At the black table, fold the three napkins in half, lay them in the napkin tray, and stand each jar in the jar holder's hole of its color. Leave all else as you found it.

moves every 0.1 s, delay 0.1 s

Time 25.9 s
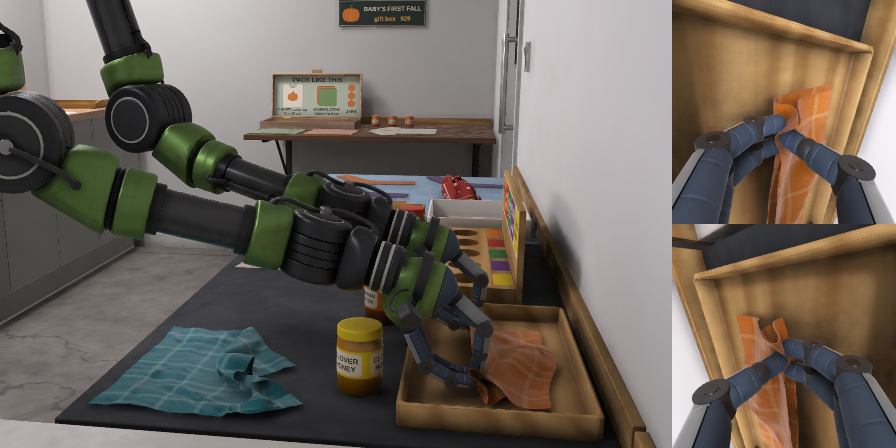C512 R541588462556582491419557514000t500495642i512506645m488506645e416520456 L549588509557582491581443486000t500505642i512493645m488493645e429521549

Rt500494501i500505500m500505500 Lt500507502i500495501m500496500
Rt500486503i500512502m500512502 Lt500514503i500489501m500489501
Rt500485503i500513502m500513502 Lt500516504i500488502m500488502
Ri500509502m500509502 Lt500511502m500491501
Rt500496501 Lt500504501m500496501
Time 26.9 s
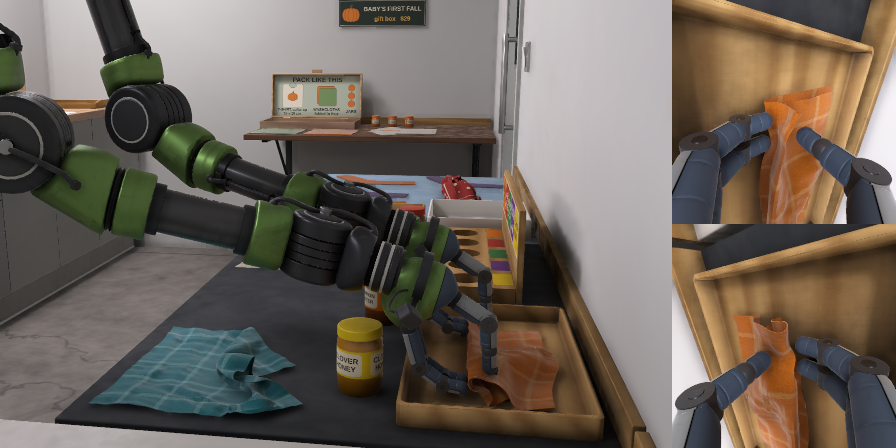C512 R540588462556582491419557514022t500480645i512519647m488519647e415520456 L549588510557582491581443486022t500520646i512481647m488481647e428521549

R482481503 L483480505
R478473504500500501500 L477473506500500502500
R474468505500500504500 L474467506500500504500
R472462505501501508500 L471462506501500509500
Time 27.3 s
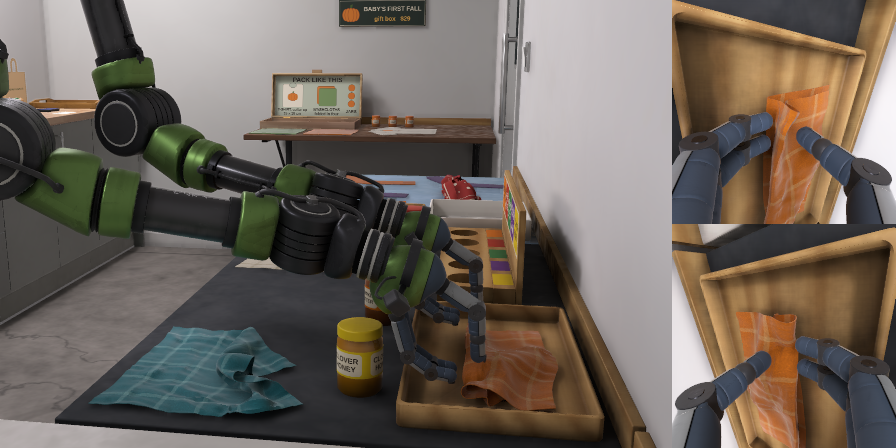C512 R535583463556582491419557514022t500480645i512519647m488519647e407523455 L544583511556582491581443487022t500520646i512481647m488481647e420524552

R469458505502500513500 L468458505502500513500
R463459504502500517500 L463459503503501517500
R456463502503499519500t500497500i500503500m500503500 L456463501503502519500t500502500i500498500m500498500
R447473499503498519500t500489500i500511500m500511500 L448473500503502519500t500511500i500489500m500490500
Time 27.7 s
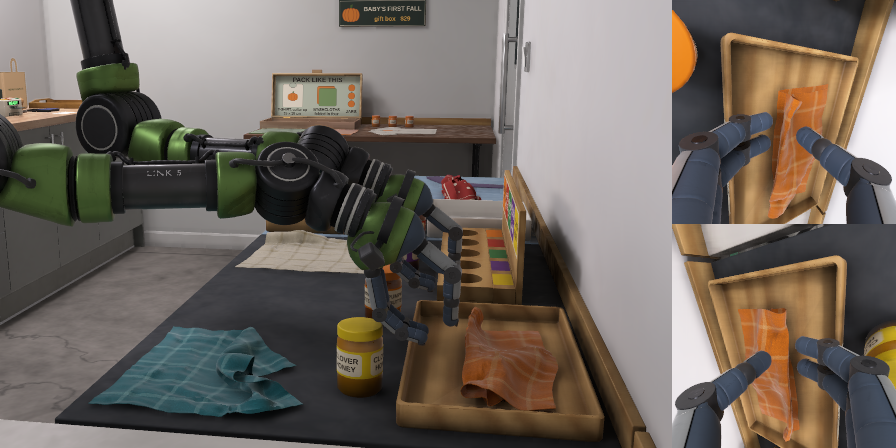C512 R526571464545589492413546516022t500480645i512519647m488519647e400524454 L534571513546589493588454486022t500520646i512481647m488481647e414525555

R440482495503498518500t500481500i500519500m500519500 L440482499502501518500t500519500i500481500m500481500
R433491491503499516500t500479500i500522500m500522500 L434490499502501517500t500522500i500478500m500478500
R430496489502499515500 L430496499502500515500
R428499488502500514500 L429499499502500514500
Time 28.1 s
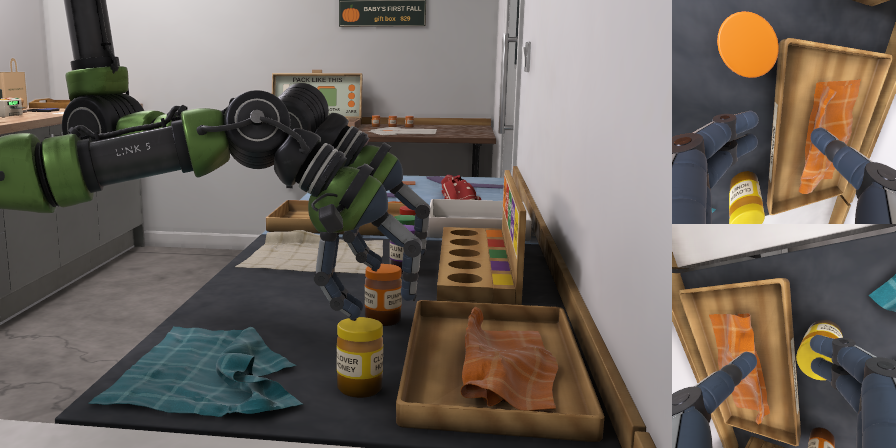C512 R508565462529596495406529516062t500460646i512538647m488539647e389526452 L517565513528596495594471484061t500540646i512462647m488462647e406526558

R427501487502500514500 L429500499502500514500
R427501487502500514500m500501500 L429501499502500514500
R427501487502500514500 L429501499503500514500i500499500
R432501487502499513500 L433501500502499513500
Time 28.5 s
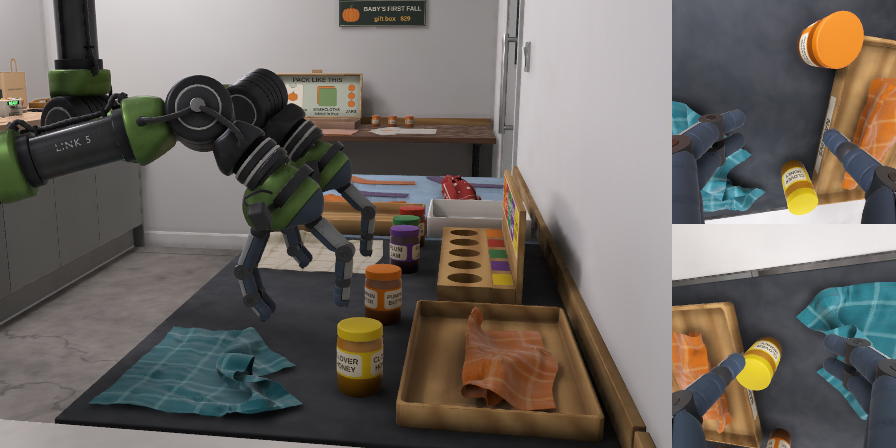C512 R486566459515599497403515516071t500455646i512544647m488544647e374525450 L495565513515599497597485483071t500545646i512457647m488457647e396526564

R438501489502499512500 L439501500502499512500
R450501491501500509500 L451500500502499510500
R463500494501500507500 L464500500501500508500
R477500496 L478500500
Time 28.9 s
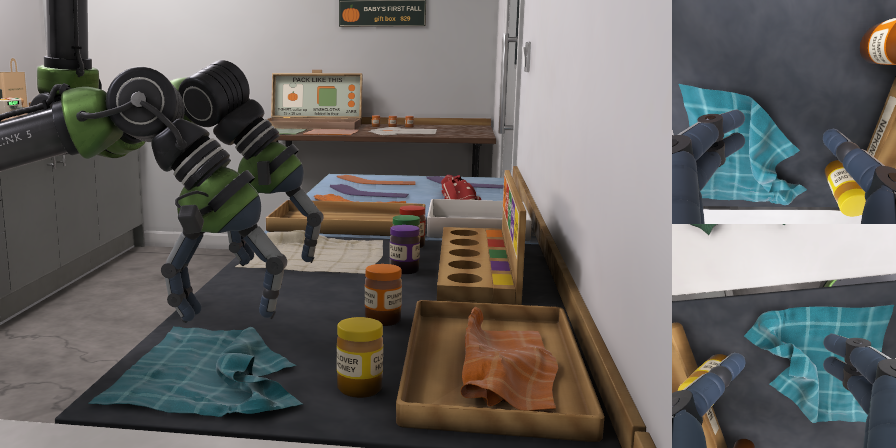C512 R467566456503600500401503516071t500455646i512544647m488544647e362523449 L477566513503600500599497484071t500545646i512456647m488457647e390525569

hold
hold
R498500500500500501500
hold
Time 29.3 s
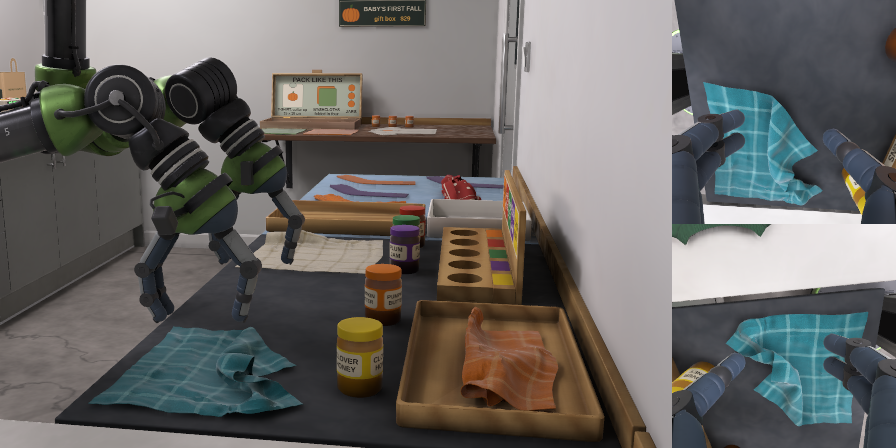C512 R463566455501600500401501516071t500455646i512544647m488544647e360523449 L473566513500600500599500484071t500545646i512456647m488457647e390524570

hold
R507499501500500499500t500502500i500497500m500498500 L506499499500500499500t500498500i500502500m500502500
R516499502499500498500t500511500i500489500m500489500 L515499498500500498500t500490500i500511500m500511500
R533498504499500495500t500512500i500488500m500488500 L532498497500500495500t500489500i500512500m500512500
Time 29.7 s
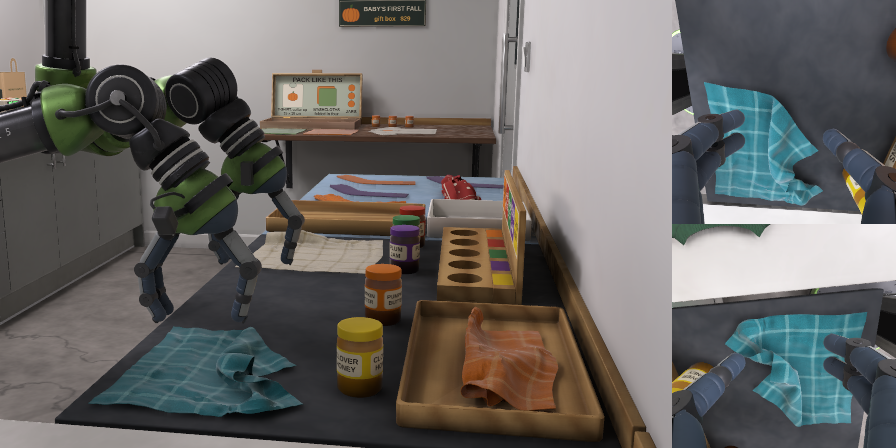C512 R464566455501600500401501516069t500456646i512542647m488543647e362523449 L473566513500600500599500484069t500544646i512457647m488457647e390525569

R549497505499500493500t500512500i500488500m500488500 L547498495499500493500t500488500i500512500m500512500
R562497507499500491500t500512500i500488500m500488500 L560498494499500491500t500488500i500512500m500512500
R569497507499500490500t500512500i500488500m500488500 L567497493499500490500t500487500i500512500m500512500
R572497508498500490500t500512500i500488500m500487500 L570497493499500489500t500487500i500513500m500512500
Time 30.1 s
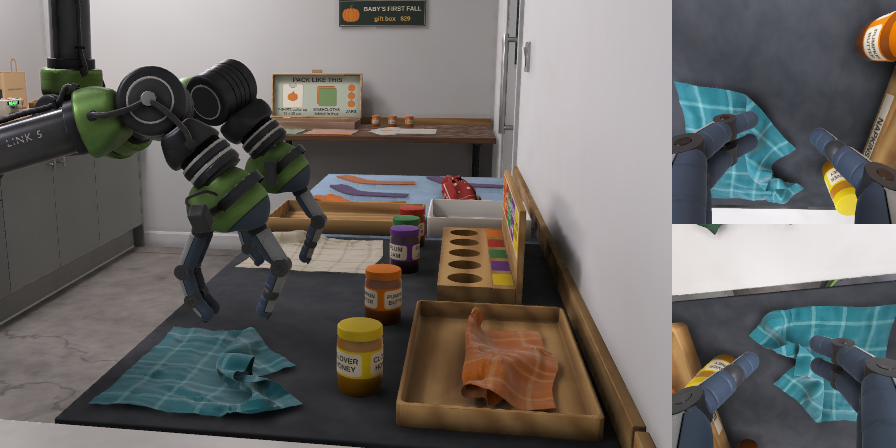C512 R478566456507600499402507516038t500472646i512527647m488528647e374525450 L487565511507600499598493484039t500529646i512473647m488473647e398526563

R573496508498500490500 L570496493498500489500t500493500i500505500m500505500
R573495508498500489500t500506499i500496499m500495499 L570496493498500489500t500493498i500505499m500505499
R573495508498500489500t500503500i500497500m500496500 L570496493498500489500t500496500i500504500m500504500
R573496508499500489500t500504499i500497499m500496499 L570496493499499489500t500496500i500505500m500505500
